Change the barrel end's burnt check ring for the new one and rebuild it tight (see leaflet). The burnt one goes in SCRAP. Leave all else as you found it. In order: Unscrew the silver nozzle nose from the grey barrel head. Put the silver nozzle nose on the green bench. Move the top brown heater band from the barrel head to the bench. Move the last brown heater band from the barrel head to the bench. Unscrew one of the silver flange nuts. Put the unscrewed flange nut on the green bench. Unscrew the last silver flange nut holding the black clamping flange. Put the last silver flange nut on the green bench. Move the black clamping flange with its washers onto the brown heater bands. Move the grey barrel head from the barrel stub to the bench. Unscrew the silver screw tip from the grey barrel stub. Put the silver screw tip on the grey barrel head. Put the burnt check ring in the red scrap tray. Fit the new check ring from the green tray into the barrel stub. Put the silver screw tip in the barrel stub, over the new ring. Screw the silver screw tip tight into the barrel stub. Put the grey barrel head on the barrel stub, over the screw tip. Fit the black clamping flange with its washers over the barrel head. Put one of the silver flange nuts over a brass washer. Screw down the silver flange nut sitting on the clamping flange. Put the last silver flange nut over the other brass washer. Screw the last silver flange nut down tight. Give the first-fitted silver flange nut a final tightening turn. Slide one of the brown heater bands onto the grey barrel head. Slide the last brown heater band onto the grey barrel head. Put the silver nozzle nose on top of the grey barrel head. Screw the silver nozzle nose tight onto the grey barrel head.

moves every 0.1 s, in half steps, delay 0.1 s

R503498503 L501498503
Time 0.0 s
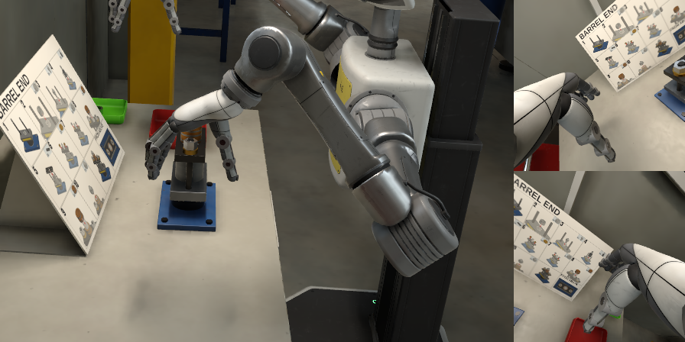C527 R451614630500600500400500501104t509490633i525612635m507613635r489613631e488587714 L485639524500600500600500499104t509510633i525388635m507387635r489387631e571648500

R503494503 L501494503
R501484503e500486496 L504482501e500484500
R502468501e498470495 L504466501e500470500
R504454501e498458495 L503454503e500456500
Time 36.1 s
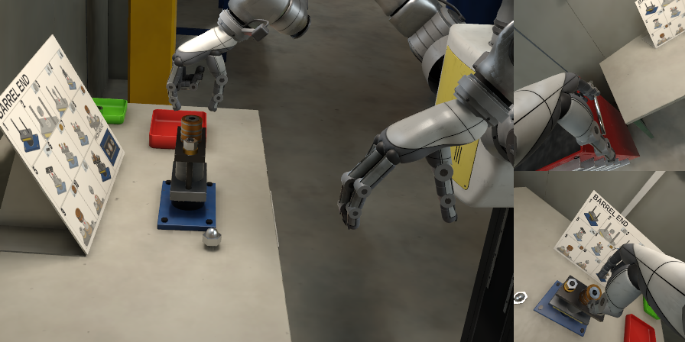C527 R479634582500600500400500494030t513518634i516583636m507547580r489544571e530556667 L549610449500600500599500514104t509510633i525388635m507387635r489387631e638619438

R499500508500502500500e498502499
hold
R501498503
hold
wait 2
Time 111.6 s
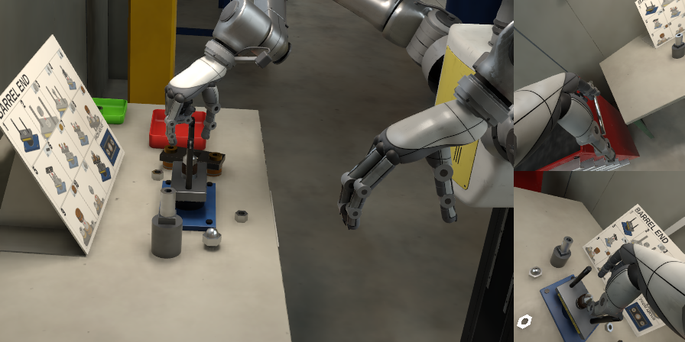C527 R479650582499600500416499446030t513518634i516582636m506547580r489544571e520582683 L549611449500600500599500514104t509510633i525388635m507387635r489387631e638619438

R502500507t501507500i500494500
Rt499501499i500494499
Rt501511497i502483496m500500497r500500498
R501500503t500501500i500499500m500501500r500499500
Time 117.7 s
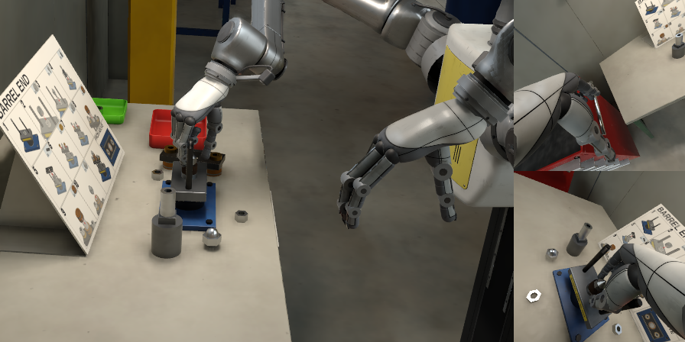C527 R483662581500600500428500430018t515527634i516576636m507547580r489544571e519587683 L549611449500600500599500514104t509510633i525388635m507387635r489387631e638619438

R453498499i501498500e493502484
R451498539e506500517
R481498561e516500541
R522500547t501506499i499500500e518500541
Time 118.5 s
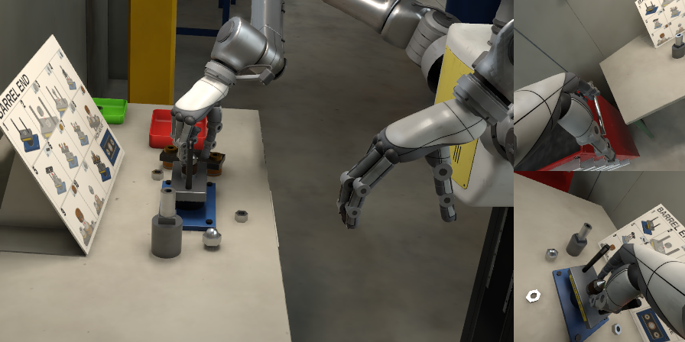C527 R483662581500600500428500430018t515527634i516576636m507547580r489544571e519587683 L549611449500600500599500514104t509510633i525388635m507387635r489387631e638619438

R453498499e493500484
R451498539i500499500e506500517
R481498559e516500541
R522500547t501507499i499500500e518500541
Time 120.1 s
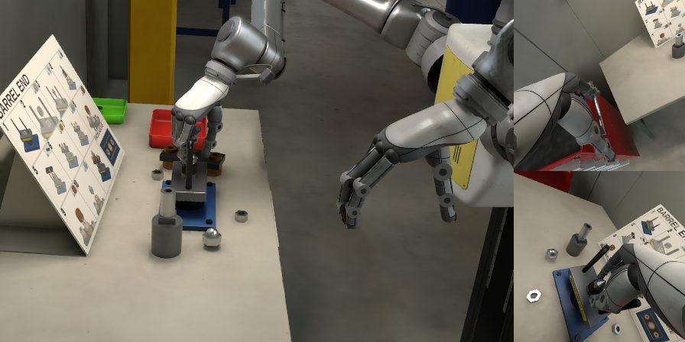C527 R483662581500600500428500430018t515527634i516576636m507547580r489544571e519587683 L549611449500600500599500514104t509510633i525388635m507387635r489387631e638619438

R453498499i500498499
R451496539
R481496559i500501500e517494539
R522500547t501507500e519494540
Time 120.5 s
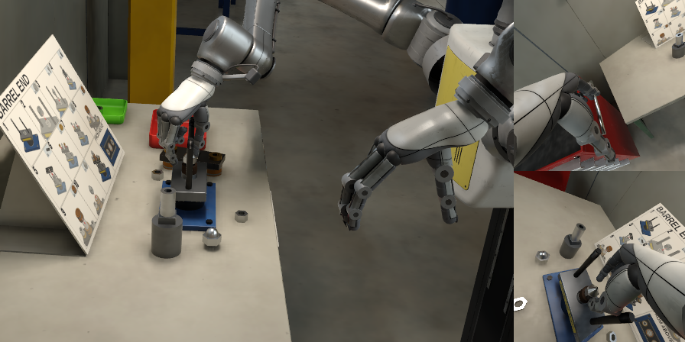C527 R475662585501600500428501430019t514525634i517574635m507547580r489544571e520587685 L549611449500600500599500514104t509510633i525388635m507387635r489387631e638619438

R550498504t500502500
R552496465
R522498444
R482498457i501493499
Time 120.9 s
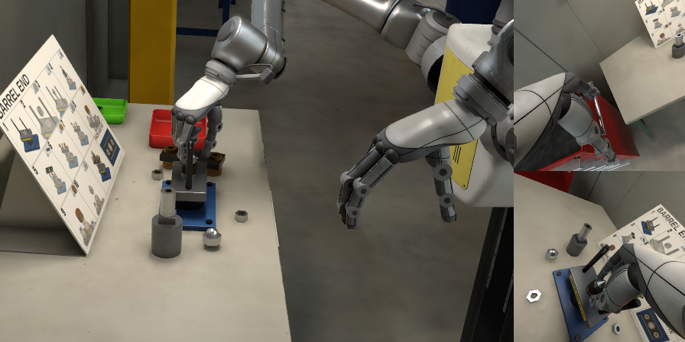C527 R483661581500600500428500430018t515527634i516576635m507547580r489544571e519587683 L549611449500600500599500514104t509510633i525388635m507387635r489387631e638619438

R453498499
R451498539i500499500
R479498559e517496539
R521500547t501506499e519494540
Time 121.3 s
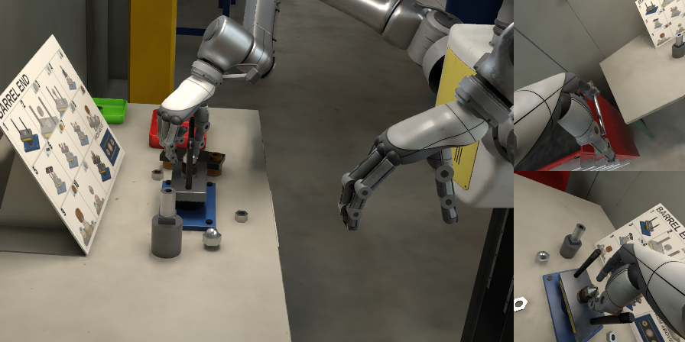C527 R475661585500600500428500430019t514525634i517574635m507547580r489544571e520587685 L549611449500600500599500514104t509510633i525388635m507387635r489387631e638619438

R550498504
R552496465
R521498446t500500501
R482500457t500499500
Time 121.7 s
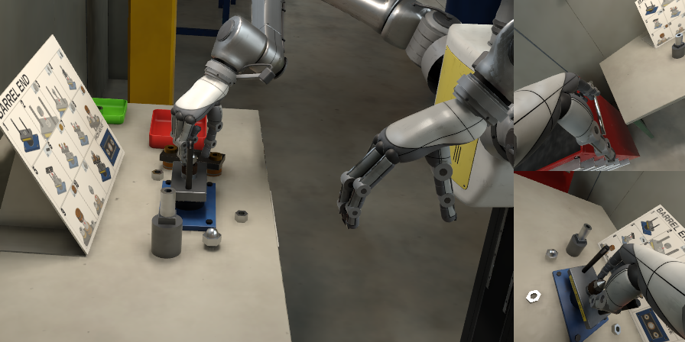C527 R483661581500600500428500430018t515527634i516576636m507547580r489544571e519587683 L549611449500600500599500514104t509510633i525388635m507387635r489387631e638619438

R453498499
R448498535
R461496540e508496518
Rt501507500
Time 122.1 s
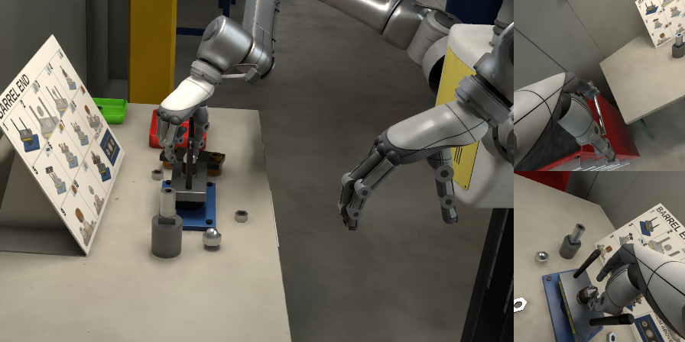C527 R474661583501600500428500430020t514525634i517575635m507547580r489544571e519587683 L549610449500600500599500514104t509510633i525388635m507387635r489387631e638619438

R499498504
Rt500501500
R507498505
R521498523
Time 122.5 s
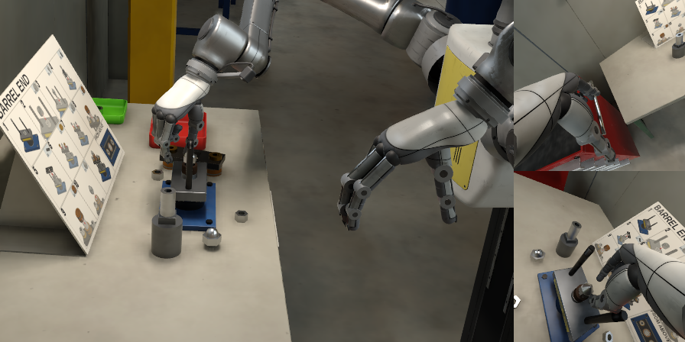C527 R474661584500600500428500430017t515527634i517575635m507547580r489544571e519586684 L549611449500600500599500514104t509510633i525388635m507387635r489387631e638619438

R539498532
R552498503
R552498465
R521500446
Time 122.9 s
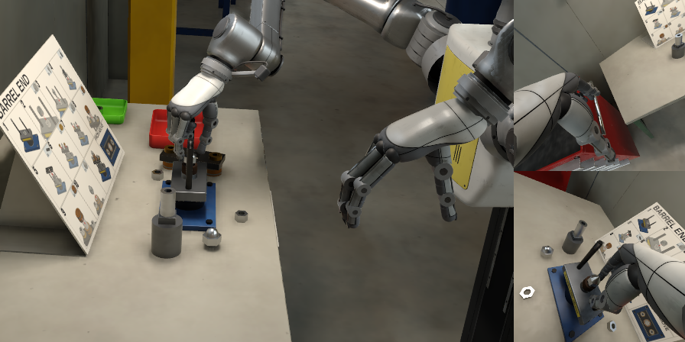C527 R482661584500600500428500430021t515527634i515580636m507547580r489544571e520587686 L549610449500600500599500514104t509510633i525388635m507387635r489387631e638619438

R483500455i501493499e481498454
R454498497i500498500e494496483
R451498539e507498516
R481498561e516500541
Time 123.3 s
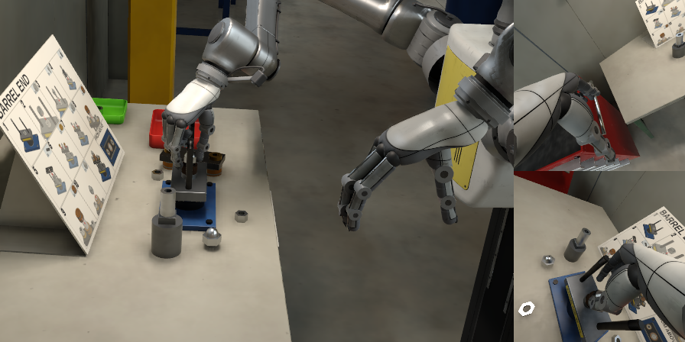C527 R476661582500600501428501430023t514521635i516574635m507547580r489544571e519586683 L550611449500600500599500514104t509510633i525388635m507387635r489387631e638619438

R520500548t501507500e518498541
R550498504t500502500
R553496463
R522498444t500499500i501498500
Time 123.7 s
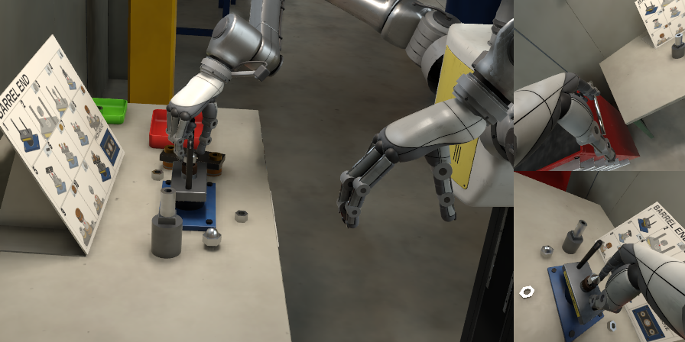C527 R482661584500600500428500430020t515527634i515580636m507547580r489544571e520586686 L549611449500600500599500514104t509510633i525388635m507387635r489387631e638619438

R482498457i501494499
R453498499
R452498539
R481498561
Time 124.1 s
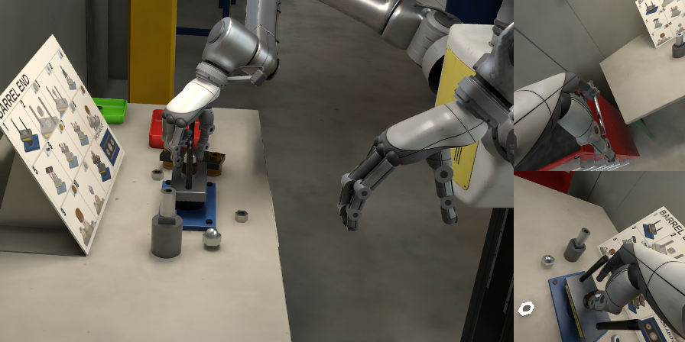C527 R476661582500600501428501430023t514521635i516574635m507547580r489544571e519587683 L550611449500600500599500514104t509510633i525388635m507387635r489387631e638619438

R521500547t501507499e519494540
R550498504t501502500
R553496463
R521498446i501498500
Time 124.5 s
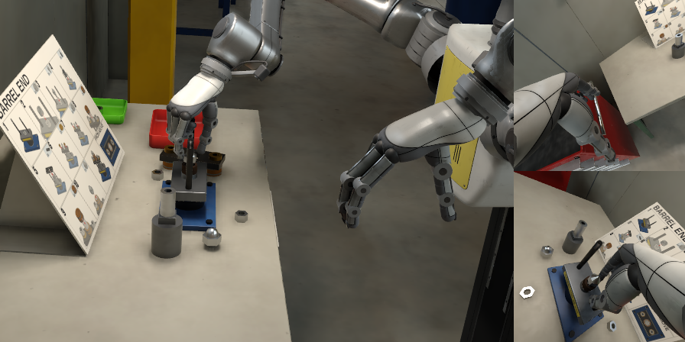C527 R482661584500600500428500430020t515527634i515580636m507547580r489544571e520586686 L549610449500600500599500514104t509510633i525388635m507387635r489387631e638619438

R482500457i501493499
R453498499i500498500
R451498539
R481498561
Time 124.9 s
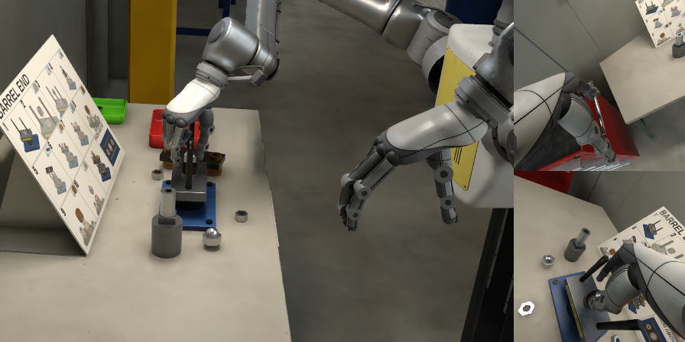C527 R476661582500600501428501430023t514521635i516574635m507547580r489544571e519587683 L550611449500600500599500514104t509510633i525388635m507387635r489387631e638619438

R522500547t501507499e518496541
R550498504t500502500e506496511
R552496465e490498477
R521498446i501498500e479502453
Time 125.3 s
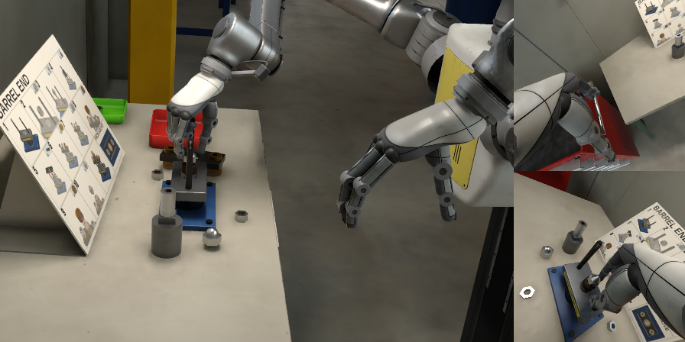C527 R482661584500600500428500430020t515527635i515580636m507547580r489544571e520586686 L549611449500600500599500514104t509510633i525388635m507387635r489387631e638619438

R482498457i502493499e480502452
R453500499i500498499e493502484
R451498539e506500517
R481498561t501503499e516500541
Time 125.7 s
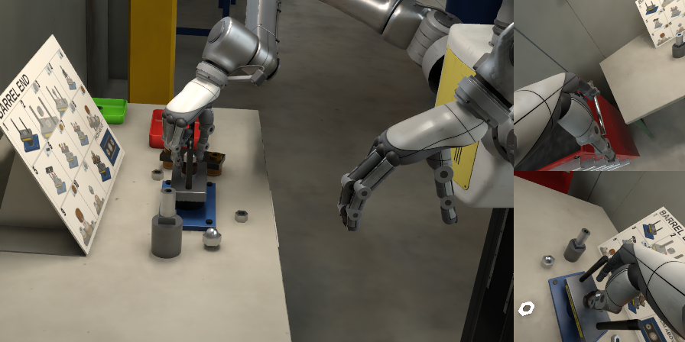C527 R476661582500600501428501430023t514521635i516574635m507547580r489544571e519586683 L550611449500600500599500514104t509510633i525388635m507387635r489387631e638619438

R522500547t501506498i500501500e518500541
R550498504t500502499
R552496466
R519498467t500499500i501498500
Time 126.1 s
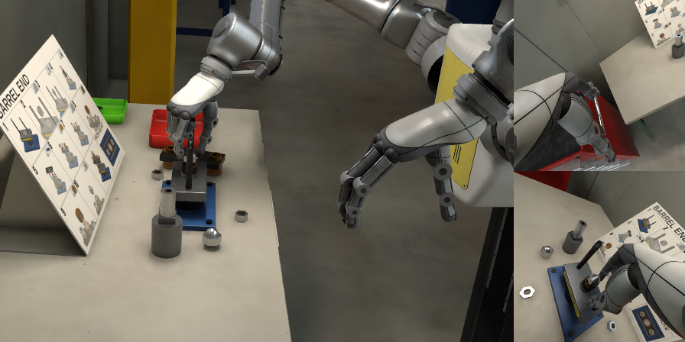C527 R482661584500600500428500430020t515527634i515581636m507547580r489544571e520586686 L549610449500600500599500514104t509510633i525388635m507387635r489387631e638619438

R482498491500504500500i501493500
R474498507500532500500
R489500506500564500500i500499500e485504466
R499498502499580502500e482496448
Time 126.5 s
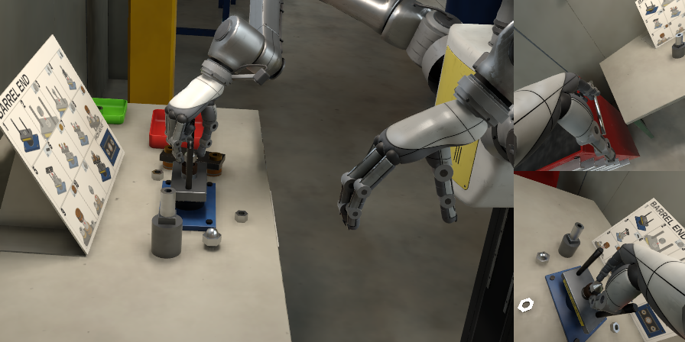C527 R479661583501600500414501449018t515527634i516574636m507547580r489544571e518587682 L549610449500600500599500514104t509510633i525388635m507387635r489387631e638619438

R501496498499584502500
R503498499501584503500
R502500501502580501500i500498500e484490419
R502500501502564501500t501503501i500495500
